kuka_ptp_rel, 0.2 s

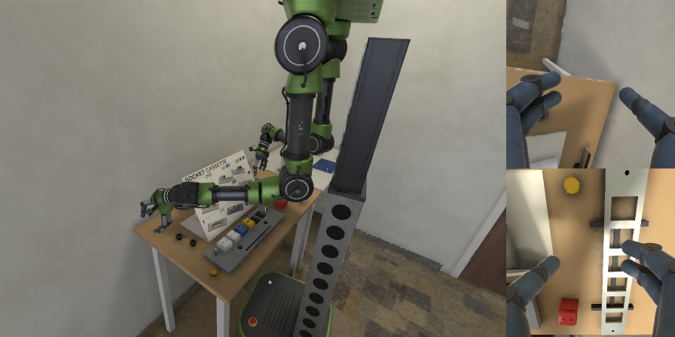R joints 30 -14 102 -142 101 -112, 350 -296 929, 6 -2 -100, -10 -100 1, 65, tips 0 -42 146, 12 41 146, -12 40 147. L joints 21 -13 95 46 -19 123, 520 355 962, 48 14 -87, 87 -1 48, 62, tips 0 40 145, 12 -39 146, -12 -39 147. Torso joints 834. Base. Camera -80 851 1568, 34 -82 -46, -91 -41 6

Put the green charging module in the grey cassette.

R: PTP_REL {A1 -2.22, A2 4.55, A3 -6.61, A4 0.81, A5 -10.25, A6 10.05}
R: GRIP(65.2)
L: PTP_REL {A1 0.03, A2 0.01, A3 -0.01, A4 0.08, A5 -0.02, A6 -0.08}
L: GRIP(61.9)
